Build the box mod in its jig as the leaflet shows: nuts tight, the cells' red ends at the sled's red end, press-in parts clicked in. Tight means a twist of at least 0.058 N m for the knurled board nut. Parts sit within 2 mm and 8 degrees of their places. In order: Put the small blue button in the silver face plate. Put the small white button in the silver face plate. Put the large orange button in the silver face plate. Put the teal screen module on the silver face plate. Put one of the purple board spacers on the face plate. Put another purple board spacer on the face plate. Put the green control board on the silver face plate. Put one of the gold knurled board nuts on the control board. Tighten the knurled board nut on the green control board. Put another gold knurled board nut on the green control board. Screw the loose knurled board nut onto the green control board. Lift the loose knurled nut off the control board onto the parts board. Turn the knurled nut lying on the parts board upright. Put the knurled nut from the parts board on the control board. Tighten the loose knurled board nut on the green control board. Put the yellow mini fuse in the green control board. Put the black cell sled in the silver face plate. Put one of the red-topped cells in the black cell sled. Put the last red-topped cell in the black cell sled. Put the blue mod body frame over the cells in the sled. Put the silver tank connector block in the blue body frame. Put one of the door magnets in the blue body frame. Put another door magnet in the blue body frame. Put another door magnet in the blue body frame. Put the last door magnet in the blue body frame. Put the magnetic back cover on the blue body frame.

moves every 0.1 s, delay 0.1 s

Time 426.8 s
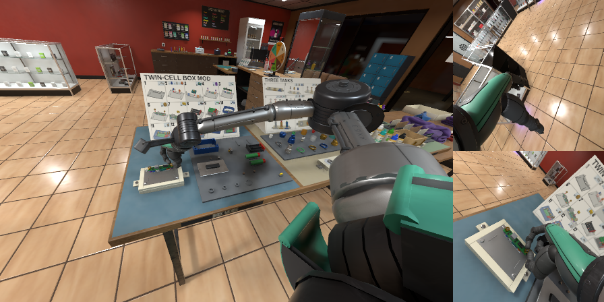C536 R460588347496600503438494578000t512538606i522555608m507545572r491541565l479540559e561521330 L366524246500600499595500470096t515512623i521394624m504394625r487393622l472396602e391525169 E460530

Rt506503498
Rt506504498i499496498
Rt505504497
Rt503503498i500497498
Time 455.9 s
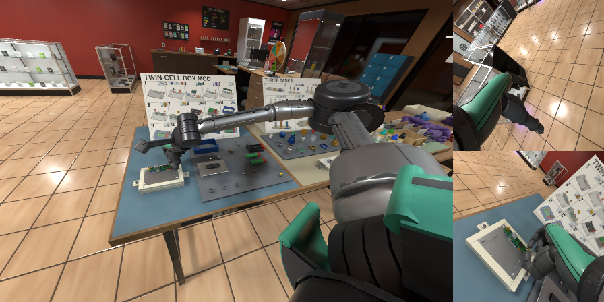C536 R460588347496600503438495578003t518535606i518560608m506544572r490541565l478540558e561521330 L365524246500600499595500470096t515512623i521394624m504394625r487393622l472396602e391525169 E460530

Rt490501500i509497500
Rt490503500i507496500
Rt495504500i503496500
Rt501505500i499494499
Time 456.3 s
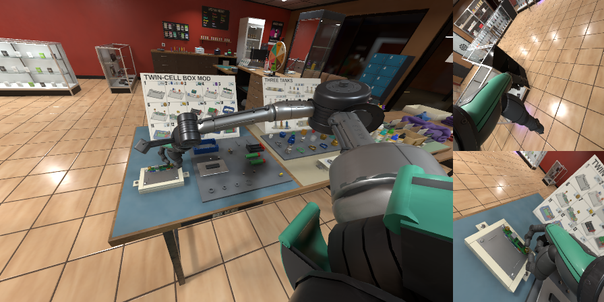C536 R460588347496600504438494578000t508536606i528558608m506544572r490541565l478540558e561521330 L366524246500600499595500470096t515512623i521394624m504394625r487393622l472396602e391525169 E460530

Rt505506499i496493498
Rt506504499i496494498
Ri496496498
hold
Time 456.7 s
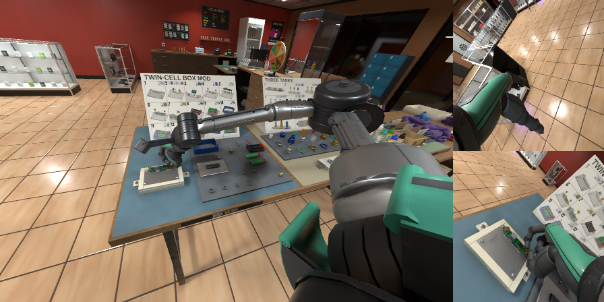C536 R460588347496600504438494578000t511540606i525554608m506544572r490541565l478540558e562521330 L365524246500600499595500470096t515512623i521394624m504394625r487393622l472396602e391525169 E460530

Rt505501499i497497498
Ri497497498
Rt506501498
Rt507502498i497497498
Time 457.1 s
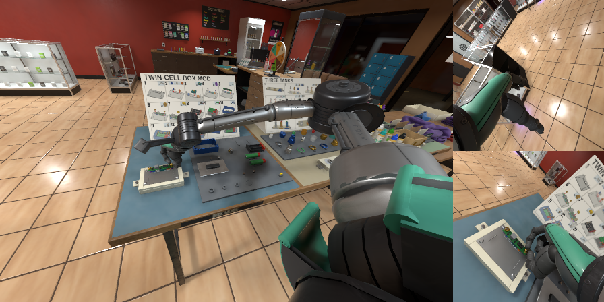C536 R460588347496600504438494578000t512538606i522555608m506544572r490541565l478540558e562521330 L366524246500600499595500470096t515512623i521394624m504394625r487393622l472396602e391525169 E460530

Rt507503498
hold
Rt503499500i499500500
Rt503498499i499503499
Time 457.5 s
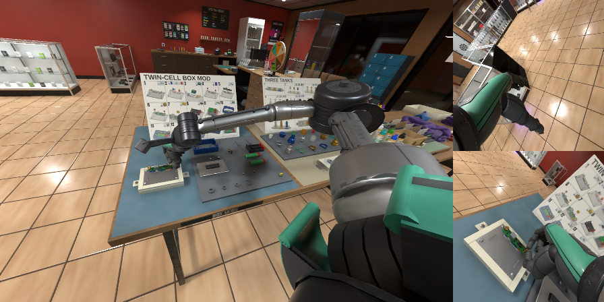C536 R460590350496600504438494579000t516537606i519555608m506544572r490541565l478540558e561523332 L365526249500600499595500470096t515512623i521394624m504394625r487393622l472396602e390527172 E460530

Rt502497499i499505499
Rt500497500i500504500
Rt495499500i504502500
Rt491500500i507498500
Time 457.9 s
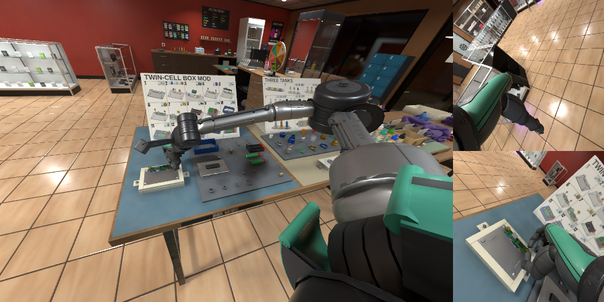C536 R460588347496600503438495578004t518534606i519560608m506544572r490541565l478540558e562521330 L366524246500600499595500470096t515512623i521394624m504394625r487393622l472396602e391525169 E460530

Rt490502500i508496500
Rt494503500i505496500
Rt499505500i501495500
Rt503506499i497494499
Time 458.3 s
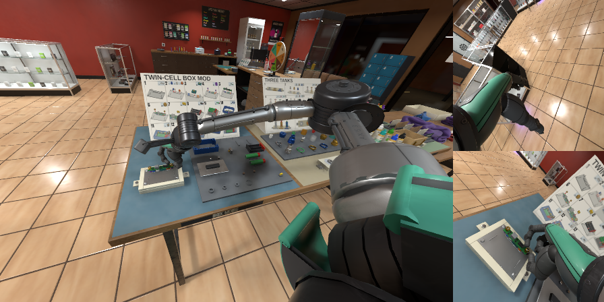C536 R460588347496600503438495578000t508536606i527556608m506544572r490541565l478540558e561521330 L365524246500600499595500470096t515512623i521394624m504394625r487393622l472396602e391525169 E460530

Rt505506499i496493498
Rt505503499i497496498
hold
Ri497497498
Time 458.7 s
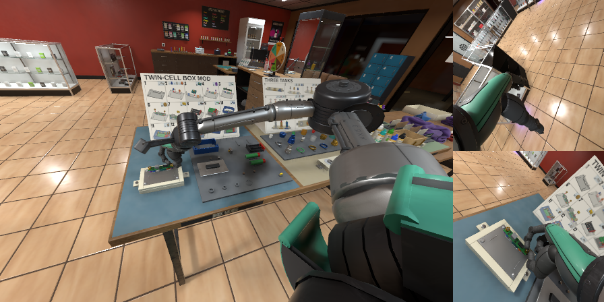C536 R460588347496600504438494578000t510539606i525553608m506544572r490541565l478540558e561521330 L366524246500600499595500470096t515512623i521394624m504394625r487393622l472396602e391525169 E460530

Rt505503498i496497497
Rt506503498
Rt506503498i496497497
Rt506504498
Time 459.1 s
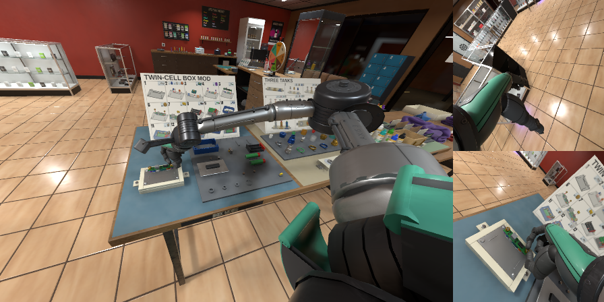C536 R460588347496600504438494578000t513537606i522555608m506544572r490541565l478540558e562521330 L365524246500600499595500470096t515512623i521394624m504394625r487393622l472396602e391525169 E460530

Rt506504497i498496498
hold
Rt502499499i499501500
Rt501498499i499504500
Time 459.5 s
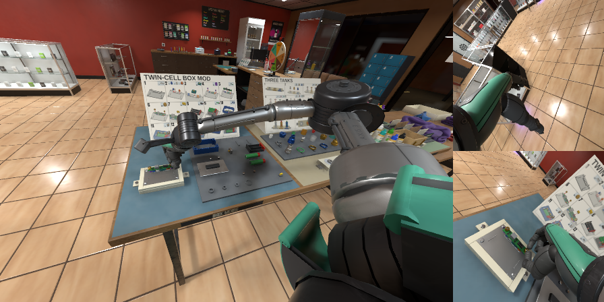C536 R460588347496600503438495578000t518536606i519556608m506544572r490541565l478540558e561521330 L365524246500600499595500470096t515512623i521394624m504394625r487393622l472396602e391525169 E460530

Rt501497499i500505500
Rt497498500i502504500
Rt493500500i506500500
Rt490501501i509497500
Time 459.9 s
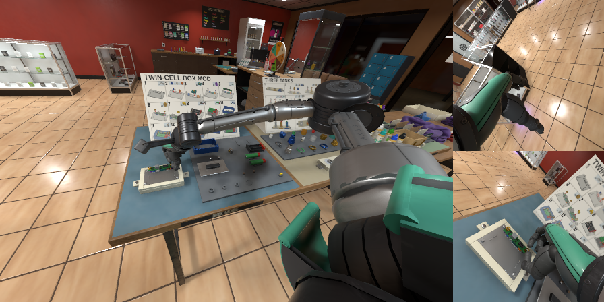C536 R460589347496600503438495578004t515534605i521560608m506544572r490541565l478540558e562521330 L366524246500600499595500470096t515512623i521394624m504394625r487393622l472396602e391525169 E460530

Rt492502501i507496501
Rt496504500i502495500
Rt502506499i498494499
Rt505507499i496493498
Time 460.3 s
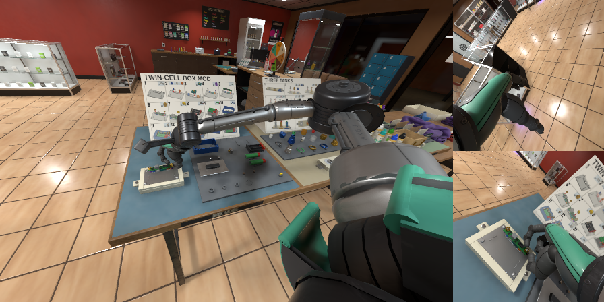C536 R460588347496600503438494578000t508538605i527554608m506544572r490541565l478540558e561521330 L365524246500600499595500470096t515512623i521394624m504394625r487393622l472396602e391525169 E460530

Rt505504499
Rt504503499
Rt505502499i497497498
Ri496497498
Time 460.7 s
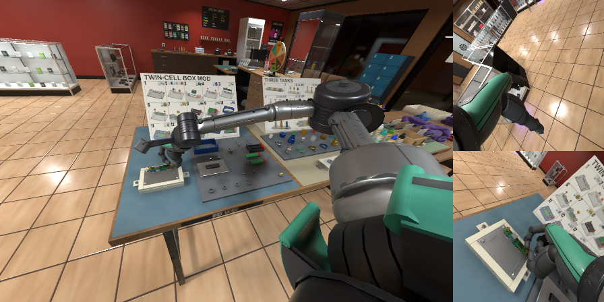C536 R460588347496600504438494578000t510539606i525553608m506544572r490541565l478540558e561521330 L366524246500600499595500470096t515512623i521394624m504394625r487393622l472396602e391525169 E460530

Rt506502498
Rt506503498i496497497
Rt507503497
Ri498496497
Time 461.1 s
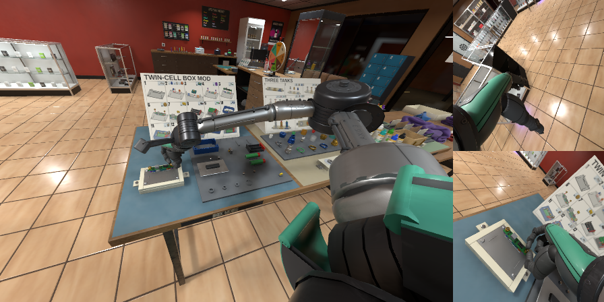C536 R460588347496600503438494578000t514537606i521555608m506544572r490541565l478540558e562521330 L366524246500600499595500470096t515512623i521394624m504394625r487393622l472396602e391525169 E460530

Rt505504498i499496498
Rt503500500i499500500
Rt502498500i499503500
Rt502497500i499505500
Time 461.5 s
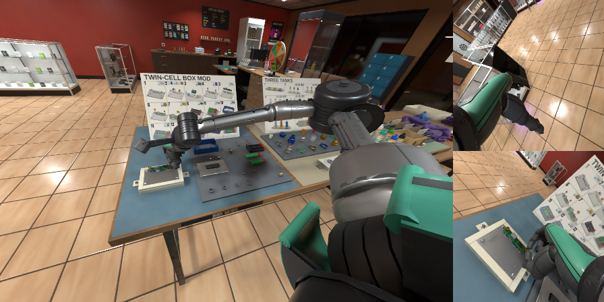C536 R460588347496600503438495578000t517536606i519556608m506544572r490541565l478540558e561521330 L366524246500600499595500470096t515512623i521394624m504394625r487393622l472396602e391525169 E460530

Rt499497500i501504500
Rt495499500i505501500
Rt490501500i508498500
Rt490503500i507496500
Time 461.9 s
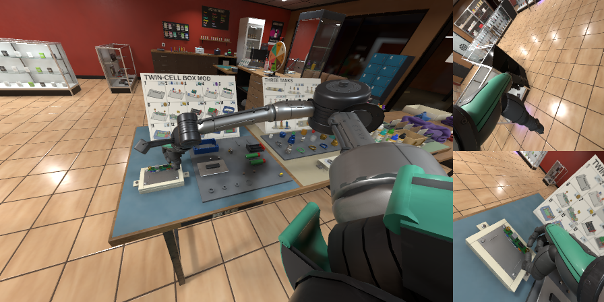C536 R460589347496600503438495578004t515534606i522560608m506544572r490541565l478540558e562521330 L366524246500600499595500470096t515512623i521394624m504394625r487393622l472396602e391525169 E460530

Rt494504500i504496500
Rt500505499i500495499
Rt504506499i496493498
Rt505506499i495493498
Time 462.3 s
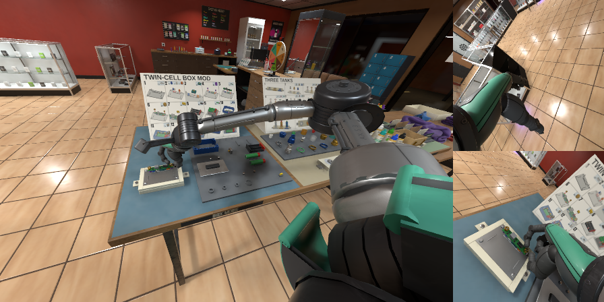C536 R460589347496600503438495578000t509539605i526554607m506544572r490541565l478540558e561521330 L365524246500600499595500470096t515512623i521394624m504394625r487393622l472396602e391525169 E460530

Rt505503500
Ri498496498
Ri498496497
Rt505501498i497497497
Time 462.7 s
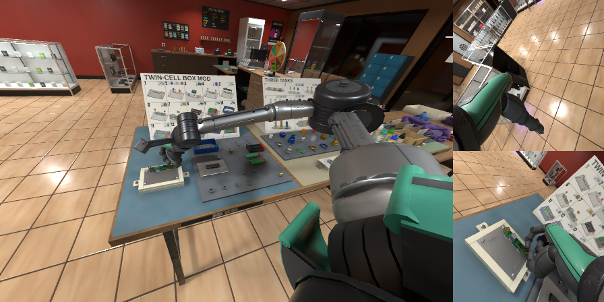C536 R460588347496600504438494578000t511540606i524554609m506544572r490541565l478540558e561521330 L366524246500600499595500470096t515512623i521394624m504394625r487393622l472396602e391525169 E460530

Rt506501498
Rt507502498i497496497
Rt507503498i498496498
Ri498496498
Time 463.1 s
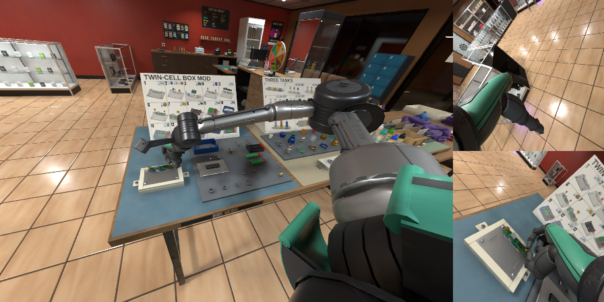C536 R460588347496600503438495578000t514537606i520556608m506544572r490541565l478540558e562521330 L366524246500600499595500470096t515512623i521394624m504394625r487393622l472396602e391525169 E460530

Rt505504498
Rt503498500i499502500
Rt502497500i499505500
Ri500505500
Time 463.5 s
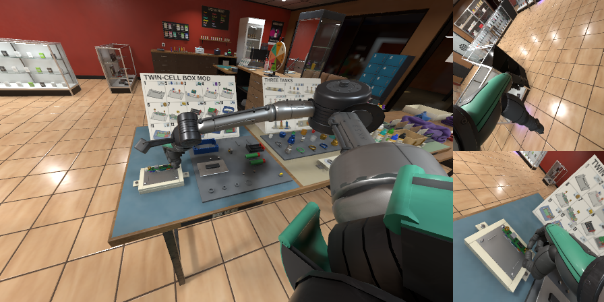C536 R460588347495600503438495578000t518536606i519557608m506544572r490541565l478540558e562521330 L365524246500600499595500470096t515512623i521394624m504394625r487393622l472396602e391525169 E460530

Rt496498500i503503500
Rt492500500i507499500
Rt490501500i509496500
Rt493503500i506495500
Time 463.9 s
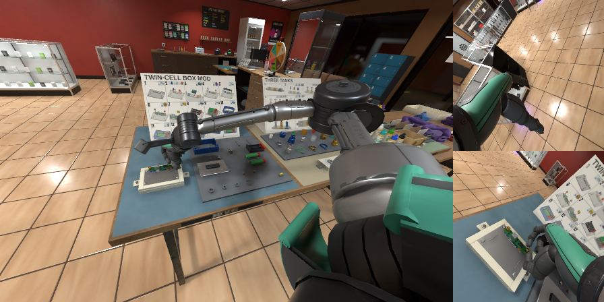C536 R460588347496600503438495578003t513534606i523560608m506544572r490541565l478540558e562521330 L366524246500600499595500470096t515512623i521394624m504394625r487393622l472396602e391525169 E460530

Rt497504499i501495499
Rt502506499i497493498
Rt505506499i495493498
hold
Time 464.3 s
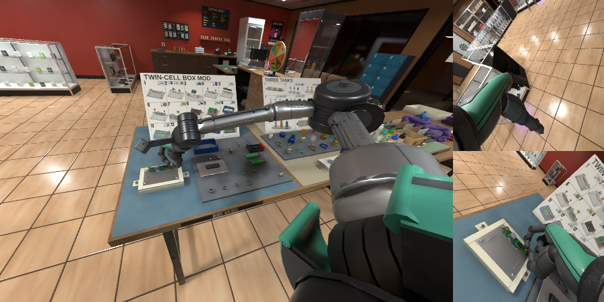C536 R460588347496600503438495578000t509539605i526553607m506544572r490541565l478540558e562521330 L365524246500600499595500470096t515512623i521394624m504394625r487393622l472396602e391525169 E460530

Rt504502499
Rt505502499
Ri497497497
Rt506502498
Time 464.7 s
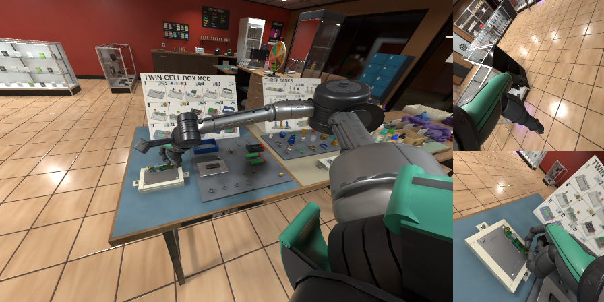C536 R460588347495600503438494578000t511539606i524554609m506544572r490541565l478540558e562521330 L366524246500600499595500470096t515512623i521394624m504394625r487393622l472396602e391525169 E460530

Rt506502498i496497497
Rt507502498
Ri498496498
Rt505504498
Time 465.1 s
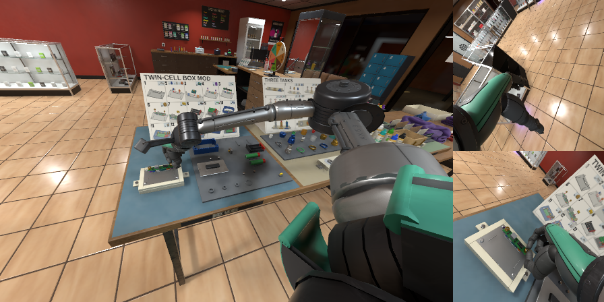C536 R460588347496600503438495578000t516537606i519556608m506544572r490541565l478540558e562521330 L366524246500600499595500470096t515512623i521394624m504394625r487393622l472396602e391525169 E460530

Rt503499500i499501500
Rt502498500i499504500
Rt502497500i499505500
Rt498497500i501503500
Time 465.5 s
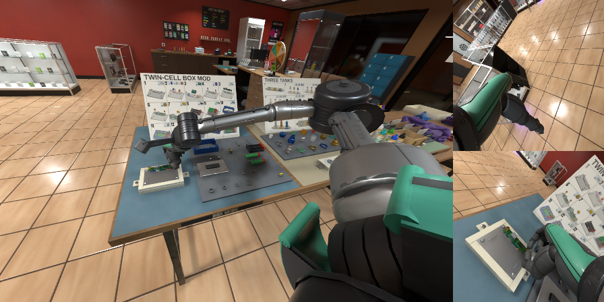C536 R460588347496600503438495578002t518535606i518559608m506544572r490541565l478540558e561521330 L365524246500600499595500470096t515512623i521394624m504394625r487393622l472396602e391525169 E460530

Rt494499500i506500500
Rt490501500i509497500
Rt491503500
Rt495504500i503496500
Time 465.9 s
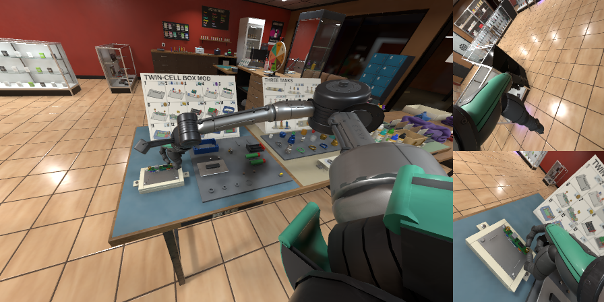C536 R460588347496600504438495578001t509535606i527558608m506544572r490541565l478540558e562521330 L366524246500600499595500470096t515512623i521394624m504394625r487393622l472396602e391525169 E460530

Rt501505499i499494498
Rt505506499i496492498
Rt506505499
Ri497496499
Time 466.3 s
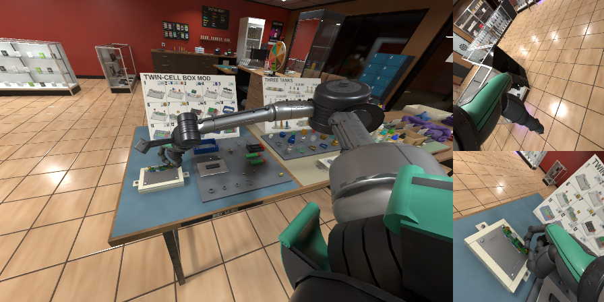C536 R460588347496600504438494578000t510540606i526553608m506544572r490541565l478540558e561521330 L365524246500600499595500470096t515512623i521394624m504394625r487393622l472396602e391525169 E460530

Rt504502499i497497498
Rt505502499
Rt505501498i496497497
Rt506502498
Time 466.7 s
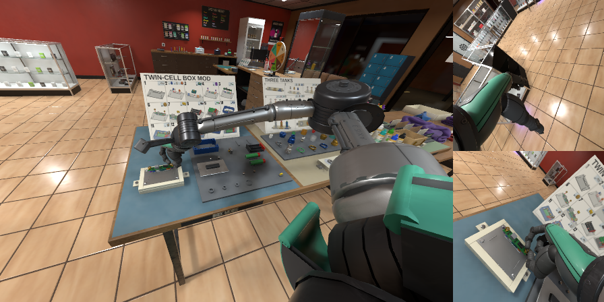C536 R460588347496600503438494578000t511539606i523554608m506544572r490541565l478540558e561521330 L365524246500600499595500470096t515512623i521394624m504394625r487393622l472396602e391525169 E460530

Rt507502498i497497498
Rt507503498i498496498
hold
Rt504499500i499500500
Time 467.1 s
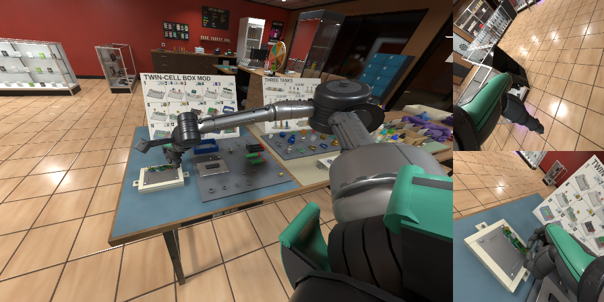C536 R460588347496600504438494578000t516537606i519555608m506544572r490541565l478540558e562521330 L366524246500600499595500470096t515512623i521394624m504394625r487393622l472396602e391525169 E460530

Rt502498499i499503499
Rt502497499i499505499
Rt499497500i500504500
Rt495499500i504502500
